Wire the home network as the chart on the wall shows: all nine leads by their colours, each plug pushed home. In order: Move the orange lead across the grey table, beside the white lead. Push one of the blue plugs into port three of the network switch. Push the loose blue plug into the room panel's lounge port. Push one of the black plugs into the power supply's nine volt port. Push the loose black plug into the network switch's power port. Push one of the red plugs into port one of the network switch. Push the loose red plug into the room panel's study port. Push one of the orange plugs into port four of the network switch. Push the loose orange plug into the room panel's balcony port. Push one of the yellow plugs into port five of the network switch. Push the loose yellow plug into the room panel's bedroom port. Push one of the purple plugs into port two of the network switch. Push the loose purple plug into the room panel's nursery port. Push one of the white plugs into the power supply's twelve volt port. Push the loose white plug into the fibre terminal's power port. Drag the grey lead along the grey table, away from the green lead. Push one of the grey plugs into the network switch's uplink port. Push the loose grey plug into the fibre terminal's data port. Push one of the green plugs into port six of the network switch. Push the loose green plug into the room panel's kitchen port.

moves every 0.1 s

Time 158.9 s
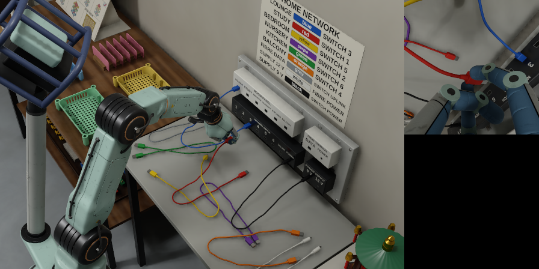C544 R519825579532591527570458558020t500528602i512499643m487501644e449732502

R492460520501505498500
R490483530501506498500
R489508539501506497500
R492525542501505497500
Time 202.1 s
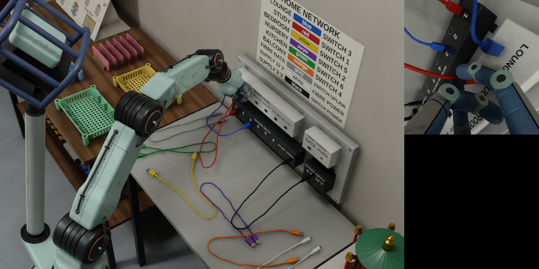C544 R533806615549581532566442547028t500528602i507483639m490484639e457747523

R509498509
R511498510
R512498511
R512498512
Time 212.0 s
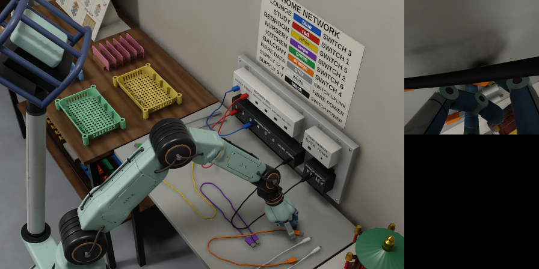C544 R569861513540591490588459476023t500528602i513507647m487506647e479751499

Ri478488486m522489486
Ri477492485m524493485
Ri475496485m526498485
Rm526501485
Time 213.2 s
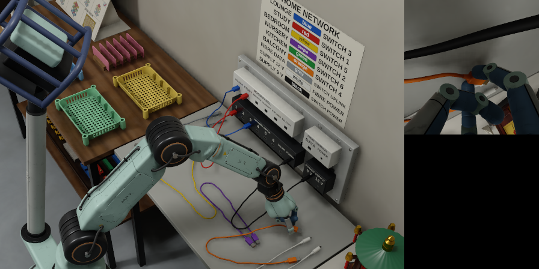C544 R568855513540591490588459476019t500528602i513501645m488501644e477749499

R501480500
R500485500
R500492500
hold
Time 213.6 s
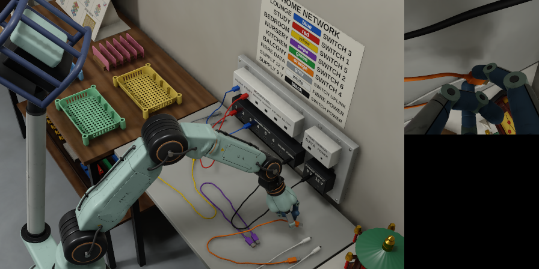C544 R569850513540591490588459476019t500528602i513501645m488501644e475746498

R500500500
hold
R500498500
R498489500500498500500
R496477501500496500500
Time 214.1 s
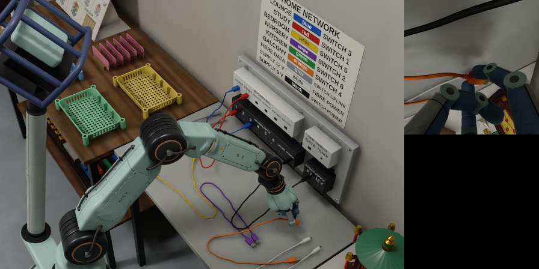C544 R568846513540591490589459478019t500528602i513501645m488501644e474745497

R493464501500493500500
R490457501500491500500
R485453502500490500500
R480452504500489500500
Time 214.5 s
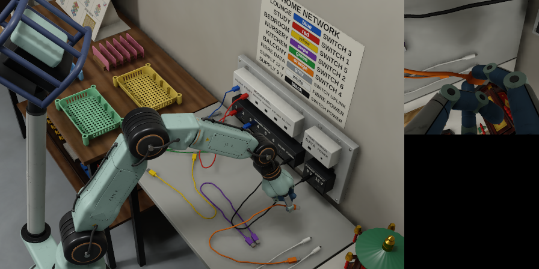C544 R564830514541591495590459489019t500528602i513501645m488501644e463737494

R475454505500488500500
R471457506500488500500
R467462508500487500500
R463465510500487500500
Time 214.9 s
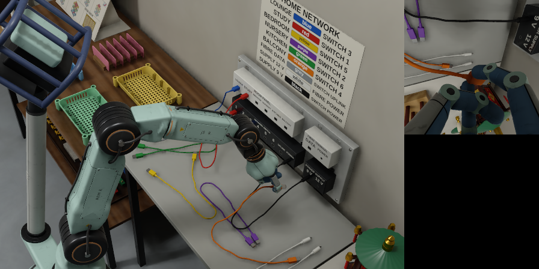C544 R549809518542591504590458508019t500528602i513501645m488501644e447728489

R460470513500487500500
R458475516500487500500
R457479520500486499500
R458482525500487499500
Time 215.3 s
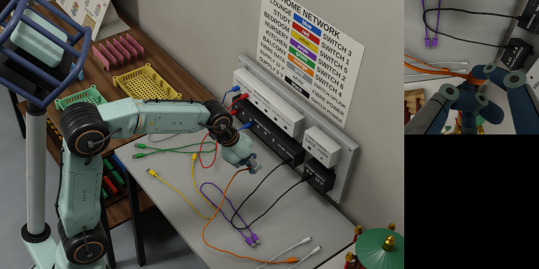C544 R531799525543590512586456526019t500528602i513501645m488501644e430723483

R461487530500488500500
R464490536501488500500
R469495541501489500500
R475500545501490500500
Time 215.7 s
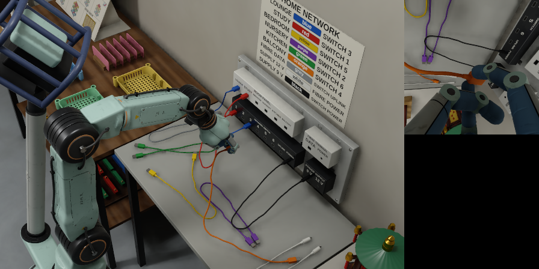C544 R516795542541589520580455540019t500528602i513501645m488501644e424722477

R483508547501491500500
R490515548501492500500
R499524546500493500500
R507531542500494500500
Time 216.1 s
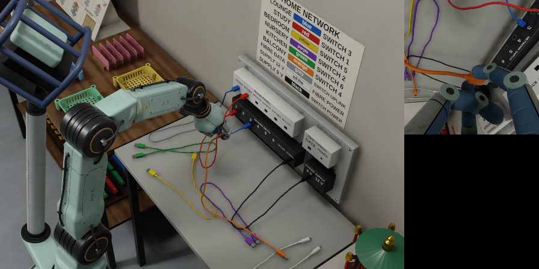C544 R513803562539589524574455549019t500528602i513501645m488501644e432724483

R514535536501495501500
R518537531501496501500
R522538529
R525539529500498500500
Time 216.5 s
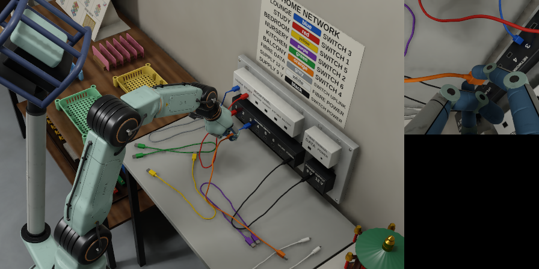C544 R521819576536590526573456553019t500528602i513501645m488501644e445729497

R526537529
R526534530500499500500
R525529531
R522524529
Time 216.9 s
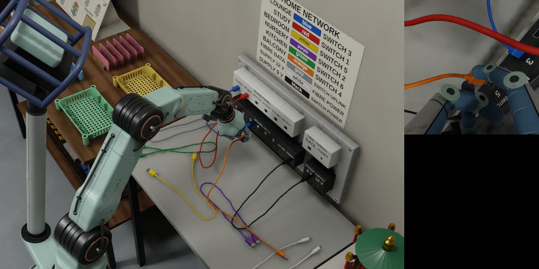C544 R532832589535590526572456554019t500528602i513501645m488501644e457740511

R517517524
R512511518
R506505509
R502502503
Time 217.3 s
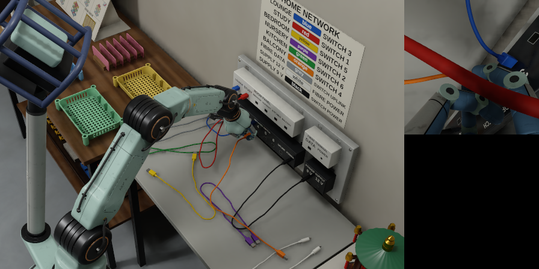C544 R536837595535590526572456554019t500528602i513501645m488501644e462747519

hold
hold
hold
R502499501501499500500
R504499502502499500500
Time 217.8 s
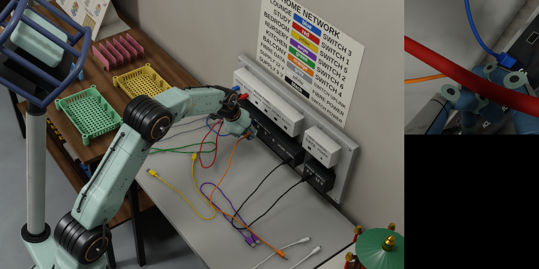C544 R536837596536590526572456554019t500528602i513501645m488501644e462747518

R504500502502499500500
R504500503502499500500
R505500503
R504500502501500500500
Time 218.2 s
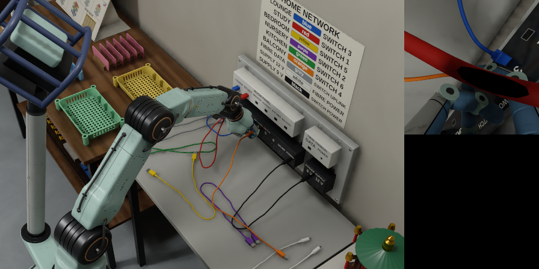C544 R538836597535589530571454554019t500528602i513501645m488501644e463748519

R504500502
R504500503501500499500
R503500503503500496500
R502500501504500494500
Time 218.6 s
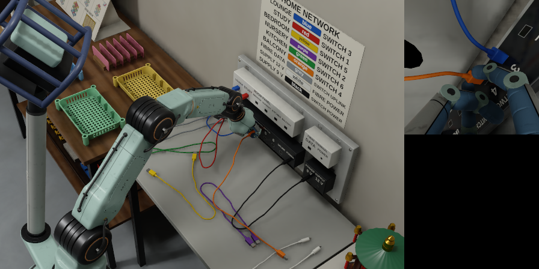C544 R540836598537587532570451552019t500528602i513501645m488501644e464749519

R501499501505500493500
R501500502506499493500
R502500502
R504499503501500498500
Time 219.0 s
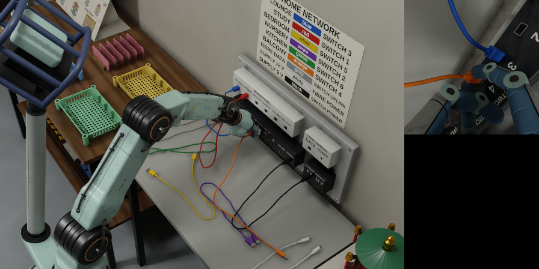C544 R541836598544581537565442549019t500528602i513501645m488500643e462747517

R505500504
R505500504
R506499504
R506500505
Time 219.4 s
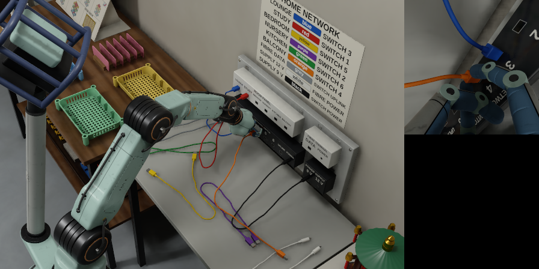C544 R542836599545581537565442549020t500528602i513498644m489498642e463748518

R507500506
R507500506
R507501506
R508500506
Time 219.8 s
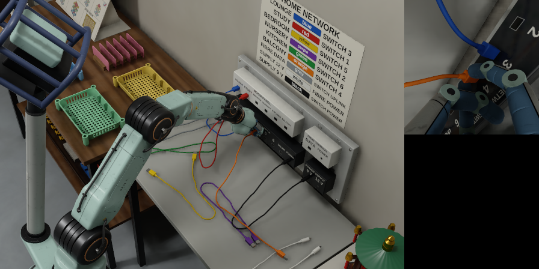C544 R544836601545581537565442549020t500528602i513496642m488496641e464749519

R508500506
R508501507
R501501501500500500500
hold
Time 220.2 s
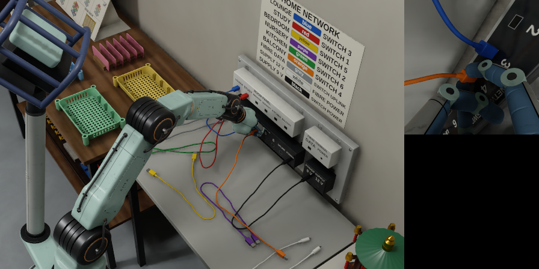C544 R544836601545581537565442549021t500528602i513494642m488494641e464749519

hold
hold
hold
hold
R497501498501500499500
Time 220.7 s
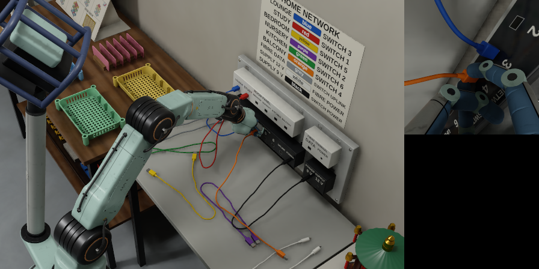C544 R544836601545582537565442549021t500528602i513494642m489495641e464749519

R492501495
R493501496
hold
hold
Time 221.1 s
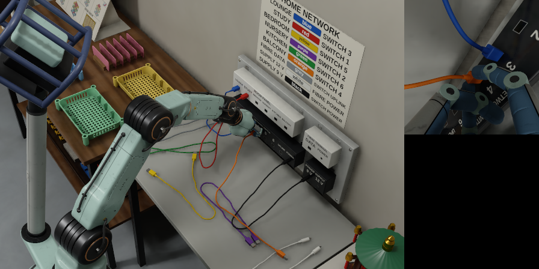C544 R542837599546581537564441549020t500528602i513502645m488502644e463747518

hold
Ri495501497m507502496
Ri510506498m490506498
Ri511506498m489506498
Ri511505498m489505498
